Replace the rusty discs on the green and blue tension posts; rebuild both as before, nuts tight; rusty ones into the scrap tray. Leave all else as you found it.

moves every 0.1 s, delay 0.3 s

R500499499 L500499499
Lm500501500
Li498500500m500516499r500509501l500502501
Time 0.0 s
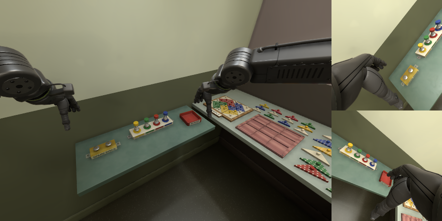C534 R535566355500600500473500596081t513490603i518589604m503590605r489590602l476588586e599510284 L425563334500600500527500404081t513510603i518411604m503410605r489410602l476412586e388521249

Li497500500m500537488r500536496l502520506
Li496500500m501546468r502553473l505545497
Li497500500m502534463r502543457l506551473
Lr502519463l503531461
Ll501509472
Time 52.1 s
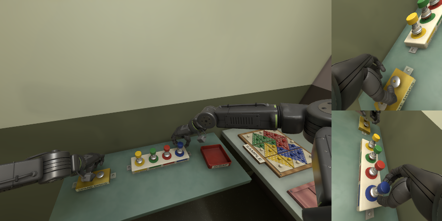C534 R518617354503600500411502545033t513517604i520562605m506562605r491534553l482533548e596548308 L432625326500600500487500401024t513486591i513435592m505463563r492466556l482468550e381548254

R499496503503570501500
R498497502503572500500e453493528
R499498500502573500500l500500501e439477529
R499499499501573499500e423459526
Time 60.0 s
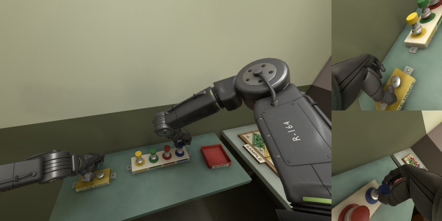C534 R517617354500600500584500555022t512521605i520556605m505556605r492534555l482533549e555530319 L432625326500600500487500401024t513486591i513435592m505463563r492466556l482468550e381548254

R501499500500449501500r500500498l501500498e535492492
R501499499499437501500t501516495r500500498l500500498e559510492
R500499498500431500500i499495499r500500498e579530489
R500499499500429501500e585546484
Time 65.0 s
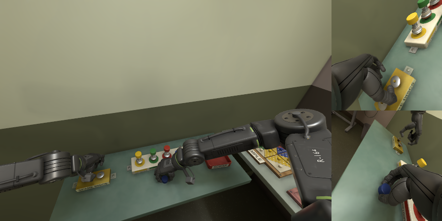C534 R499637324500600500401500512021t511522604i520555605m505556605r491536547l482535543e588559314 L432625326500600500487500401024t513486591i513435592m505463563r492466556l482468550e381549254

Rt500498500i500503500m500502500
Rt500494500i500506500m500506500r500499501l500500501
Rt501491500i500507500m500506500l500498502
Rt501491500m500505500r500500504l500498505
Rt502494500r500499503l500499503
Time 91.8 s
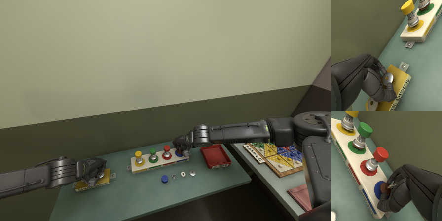C534 R517631354500600500438500578014t514520590i515557591m505537560r492534554l482533549e595557309 L432633326500600500487500401014t514480590i515444591m505463561r492466554l482467549e381553256

R500500499m500500497r500500498l500500498 Li500505499m500500497r500500498l500500498
Rr499500498
R500497499 L500497499
R500491499m500501498r500501498l500501499 L500492499i501505498m500499498r500499498l500499499
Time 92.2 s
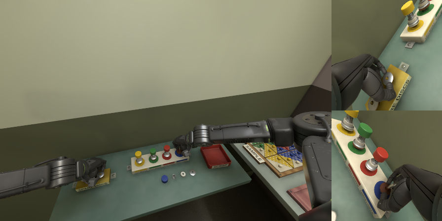C534 R517631355500600500438500578013t514521590i515557591m505537557r492534551l482533547e595557309 L432633326500600500487500401013t514480591i515444591m505463557r492467551l482467546e381553256

R500484499 L500486499
R500478499 L500480499
R500476499 L505476501
R500476499 L512473503e506483507
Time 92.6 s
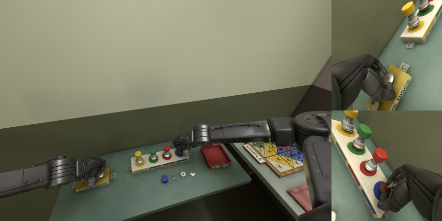C534 R517630354500600500438500578013t514521591i515556592m505537555r492534549l482534545e596557309 L432632326500600500487500401014t514479591i514444592m505463555r492466549l482467545e381553255

R500476500 L525472508e512482517
R500476499 L540473512e521482529
R506478499500503500500 L552477516
R517482498500509500500 L559481518
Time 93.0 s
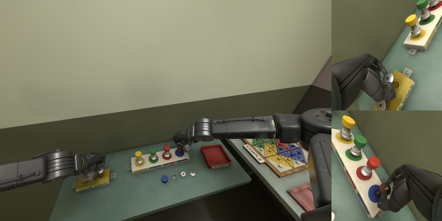C534 R517622354500600500438500578013t514521590i515557592m505538554r492535549l482534545e597554308 L434624327500600500487500401014t514479591i514444592m505462554r492466549l482466545e381549255

R532489497500514500500 L562485519
R547500495500516500500 L564489519e544495544
R556511494500517500500 L564491519e548496542
R560519494500518500500 L564493520e550499539
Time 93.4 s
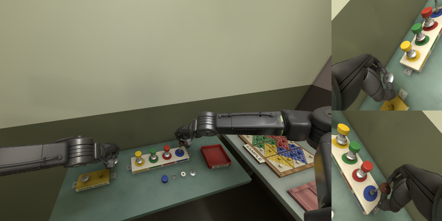C534 R520615354500600500442500582013t514521590i515557592m505538554r492535549l482534545e599551306 L450616332500600500487500401014t514479591i514444592m505462554r492466549l482466545e389544266

R557524494500518500500 L564494520e551502535
R551527494500518500500 L564496519e554504532
R541527495500518499500 L564498519e557507529
R530526495500518499500 L563499519e558508525
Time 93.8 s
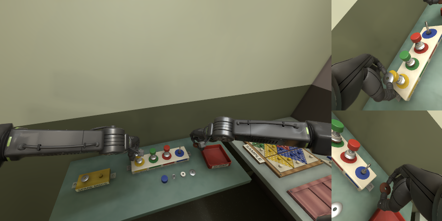C534 R538619353500600500459500591013t514521590i515557592m505538554r492535549l482534545e609554296 L471614339499600499487499401014t514479591i514444592m505462554r492466549l482466545e404543280

R519520497500514499500 L563500520e560510521
R509512498500509500500 L562503519e558518517
L558505518e552532513
L551506516e545540509
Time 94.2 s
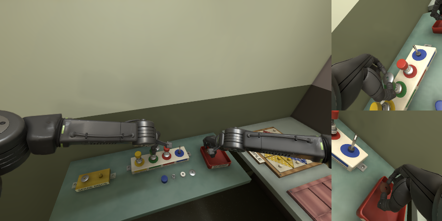C534 R551628352500600500479500598013t514521590i515557592m505538554r492535549l482534545e614558288 L492613346499600499487499401014t514479591i514444592m505462554r492466549l482466545e422544290

L539509512e537541505
L526512508e525536501
L515511505e515527499
hold
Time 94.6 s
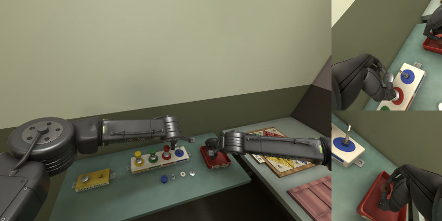C534 R552630351500600500484500599013t514521590i515557592m505538554r492535549l482534545e614558288 L511615352499600499487499401014t514479591i514444592m505462554r492466549l482466545e440552295

L502503500
hold
R500499499
hold
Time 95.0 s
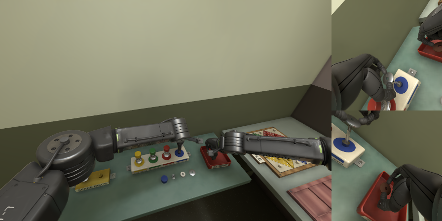C534 R552630351500600500484500599013t514521590i515557592m505538554r492535549l482534545e614558288 L516618354500600500487499401014t514479591i514444592m505462554r492466549l482466545e447561295

hold
hold
L498499498
hold
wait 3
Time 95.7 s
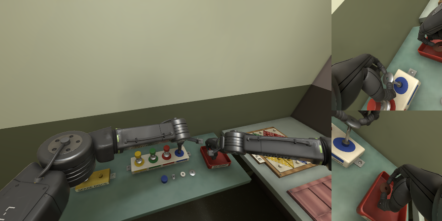C534 R552630351500600500484500599013t514521590i515557592m505538554r492535549l482534545e614558288 L516618354500600500487500401014t514479591i514444592m505462554r492466549l482466545e447562295

L499500499
L498502499e499507499
L498504499e500511499
L499505499e499513498
L499505499e502513499
L500506498e501513498
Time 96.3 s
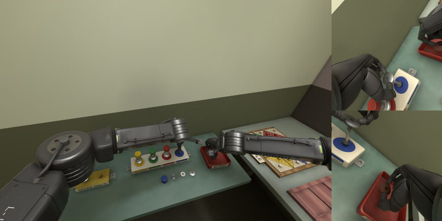C534 R552630351500600500484500599013t514521590i515557592m505538554r492535549l482534545e614558288 L516619354500600500487500401014t514479591i514444592m505462554r492466549l482466545e446562295

L499507499e501513498
L499507499e502515498
L499506499
L499507499
